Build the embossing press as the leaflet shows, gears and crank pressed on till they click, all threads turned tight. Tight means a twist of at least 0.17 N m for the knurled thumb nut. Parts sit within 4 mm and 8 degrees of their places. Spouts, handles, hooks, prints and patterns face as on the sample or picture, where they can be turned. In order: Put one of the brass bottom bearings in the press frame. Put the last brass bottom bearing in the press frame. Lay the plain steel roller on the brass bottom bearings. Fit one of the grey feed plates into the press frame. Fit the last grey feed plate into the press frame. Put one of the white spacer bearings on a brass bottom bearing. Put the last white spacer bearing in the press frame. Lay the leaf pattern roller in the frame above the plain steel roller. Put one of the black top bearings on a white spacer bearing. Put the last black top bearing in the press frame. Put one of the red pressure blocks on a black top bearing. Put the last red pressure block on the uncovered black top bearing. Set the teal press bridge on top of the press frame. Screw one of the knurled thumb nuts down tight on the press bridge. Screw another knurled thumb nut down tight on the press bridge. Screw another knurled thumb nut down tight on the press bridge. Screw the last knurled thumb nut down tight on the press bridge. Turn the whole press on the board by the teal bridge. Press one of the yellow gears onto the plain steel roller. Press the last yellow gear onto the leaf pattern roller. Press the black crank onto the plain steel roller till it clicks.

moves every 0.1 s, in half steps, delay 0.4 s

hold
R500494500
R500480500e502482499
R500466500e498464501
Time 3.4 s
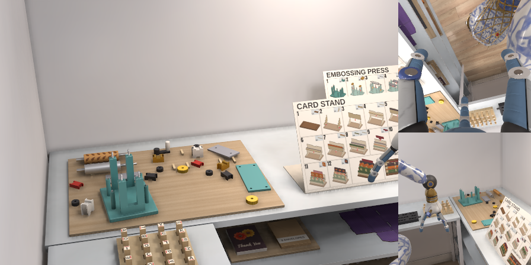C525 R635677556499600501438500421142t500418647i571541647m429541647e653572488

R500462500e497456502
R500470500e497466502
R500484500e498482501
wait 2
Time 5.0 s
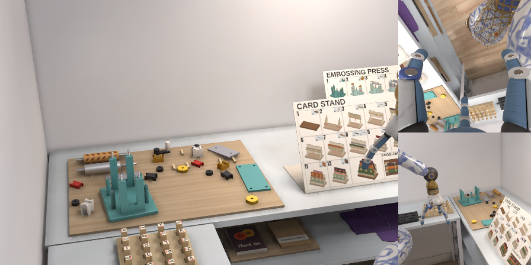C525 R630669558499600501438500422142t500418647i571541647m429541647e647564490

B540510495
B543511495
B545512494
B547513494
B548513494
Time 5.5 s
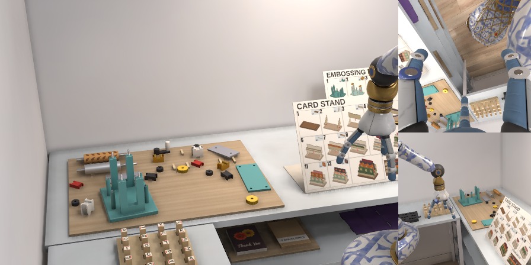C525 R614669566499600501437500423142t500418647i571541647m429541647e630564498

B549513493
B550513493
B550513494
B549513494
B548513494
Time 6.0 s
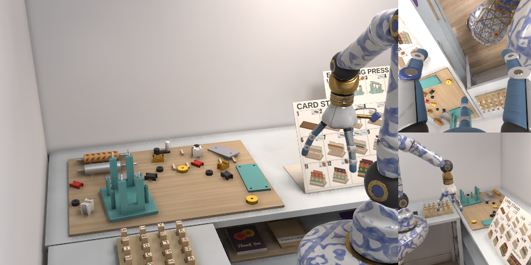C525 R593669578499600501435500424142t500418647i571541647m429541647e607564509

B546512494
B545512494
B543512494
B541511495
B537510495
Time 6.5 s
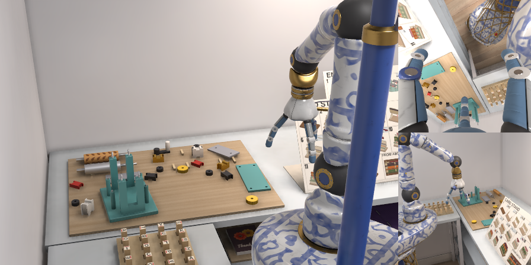C525 R569669591499600501433500426142t500418647i571541647m429541647e582564522

B534509495
B531508496
B527507497
B522506497
B518505498
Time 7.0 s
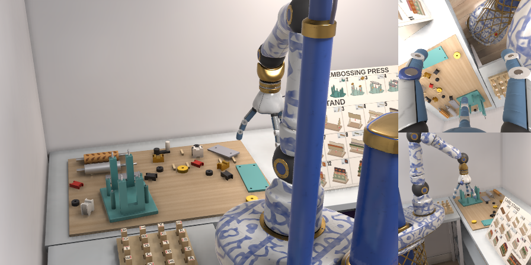C525 R550669602500600501432500427142t500418647i571541647m429541647e561564533

B514504498
B510503499
B505501499
hold
hold
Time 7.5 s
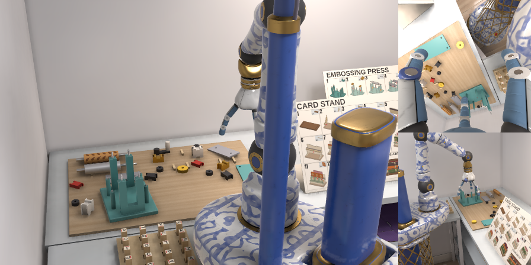C525 R538669609499600501431500428142t500418647i571541647m429541647e549564540

hold
hold
hold
Rt500505500i495497500m505497500
Rt500512503i487492503m513492503
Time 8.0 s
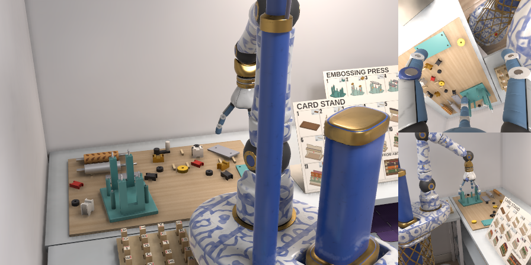C525 R536669611499600501430500428142t500418647i571541647m429541647e546564542

Rt500521505i471483506m529483506
Rt500522504i471484504m529484504
Rt500517502i471484501m529484501
Rt500511499i472484496m528484496
Rt500510498i478487495m522487495
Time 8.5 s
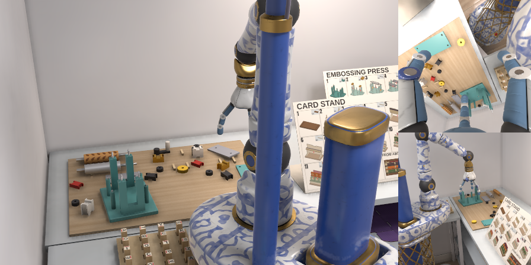C525 R536669611499600501430500428129t500426648i562536648m438536648e546564541

Rt500512496
Rt500511496
hold
hold
R491500508500496500500
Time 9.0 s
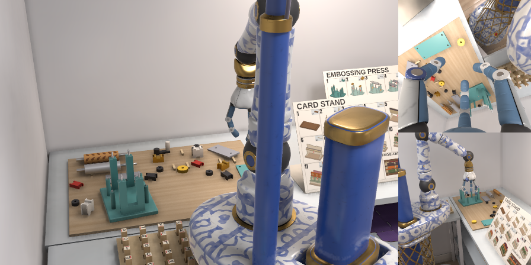C525 R536669611499600501430500428049t500451650i521512648m479512648e546564541

R479502519500492500500
R462514536500488500500
R446528552500482500500
R436538562500478500500
R430542568501474502500
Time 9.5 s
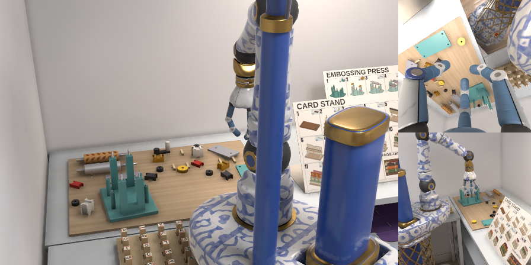C525 R535669612499600501432500427037t500460647i517510647m483510647e546564542

R428544569501474502500
R427544570501474502500
R427544570501474502500
R427544570501474502500
R427542570503474501500
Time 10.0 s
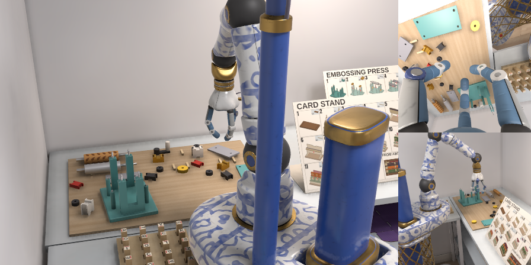C525 R519678628500600500448500415037t500460647i517510647m483510647e531568559

R427542570503474501500
R427544570501474502500
R428544572501474502500e459570557
R430544571502474503500e460576554
R427542570502474503500e467582554
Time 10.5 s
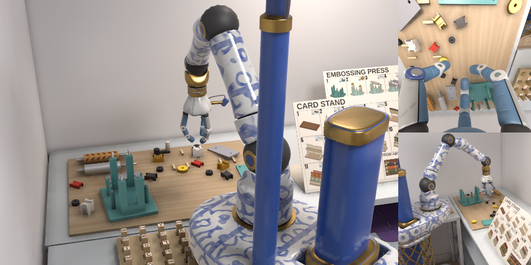C525 R499690646500600500470500405037t500460647i517510647m483510647e516580579

R428542572503476501500
R430542571503476501500
R433540565503476501500
R442538557501480502500
R463536538501486502500
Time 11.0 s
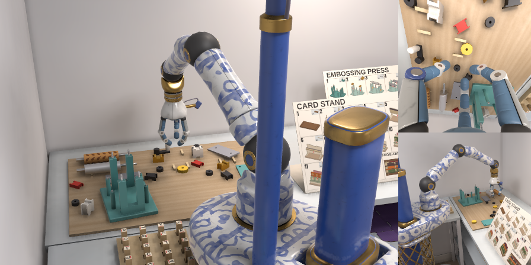C525 R479702665500600499494499400037t500460647i517510647m483510647e506601596

R484532519
R496518508
R498508504
R498502501501500502500
hold
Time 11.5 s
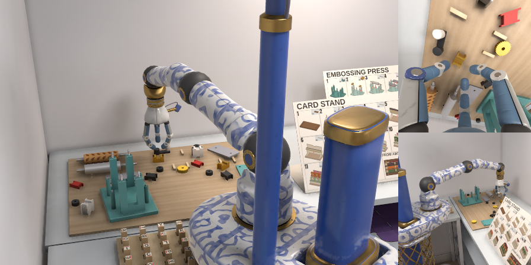C525 R464712679500600499512499401037t500460647i517510647m483510647e501633608

hold
hold
hold
R500512500
R502526499
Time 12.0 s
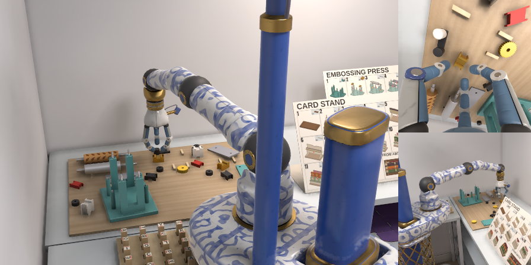C525 R464714679499600500512500401037t500460647i517510647m483510647e501636609

R503536501
R502540499
R502536499
R500528500
R500516500
hold
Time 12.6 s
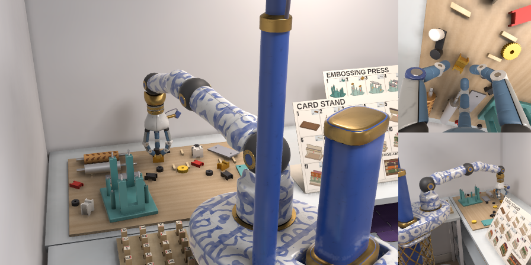C525 R464719679500600500512500401037t500460647i517510647m483510647e501639609

hold
R500500500
hold
hold
hold
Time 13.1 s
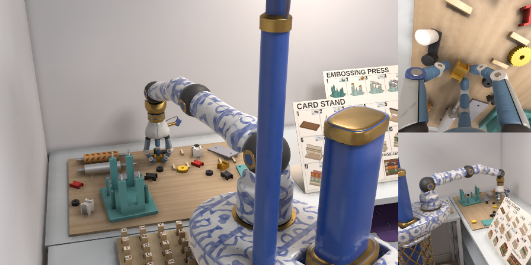C525 R464726679499600500512500401037t500460647i517510647m483510647e501643609

Rt500504502i496498500m504498500
hold
Rt500504502i496497500m504497500
Rt500504502i497498500m503498500
Rt500505502
Rt500507501
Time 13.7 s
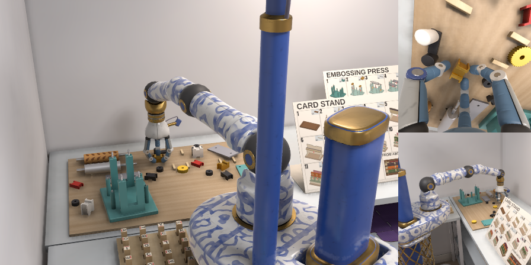C525 R464726679499600500512500401033t500462648i516509647m484509647e501643609

Rt500509499
Rt500510498
Rt500511498i499499499m501499499
hold
Ri499496498m501496498
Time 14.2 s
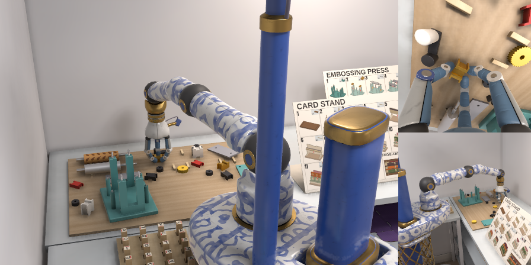C525 R464726679499600500512500401023t500469650i512507647m488507647e501643609

Ri500494498m501494498
R500496500i499492498m501492498
R499482498i498491498m502491498
R499464491
R496446473500498500500
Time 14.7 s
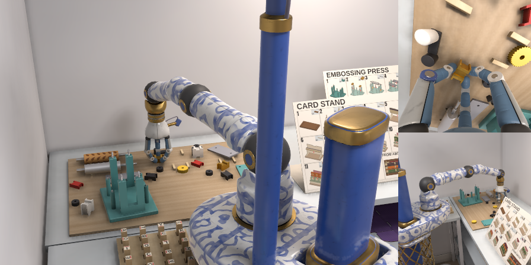C525 R464726679499600500512500401022t500474650i512509647m488509647e501643609

R495432457500496500500
R493420444500496500500
R492412440500496500500e492394447
R492410435500496500500
R492412435499496498500
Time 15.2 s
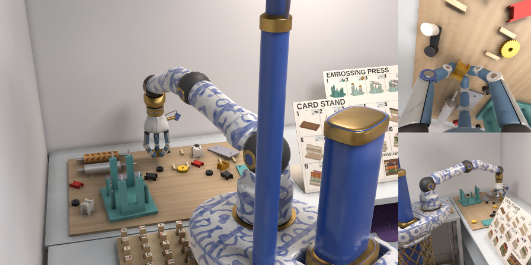C525 R463717675499600500513500401021t500472651i512506647m488506647e500633607

R491418431499494498500
R489430420499494498500
R487456407499494498500
R484480399497492499500
R484492397497492499500
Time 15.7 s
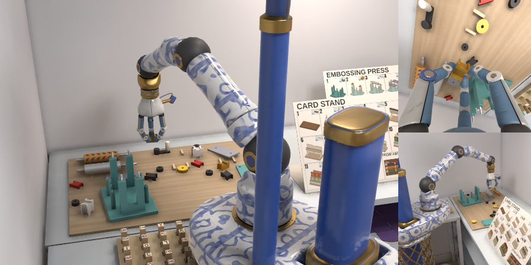C525 R461694658499600501517501401021t500472651i512506647m488506647e499604593

R486496395499492498500
R485496394499492498500e504462439
R485496394499492498500
R485494394500494500500
R486490395498494501500
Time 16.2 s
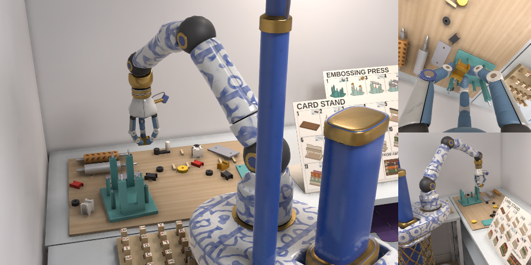C525 R458686632499600501523501403021t500472651i512506647m488506647e502586576

R486490403497492499500
R488494416499494498500
R493504444499496498500
R497512471
R498512489
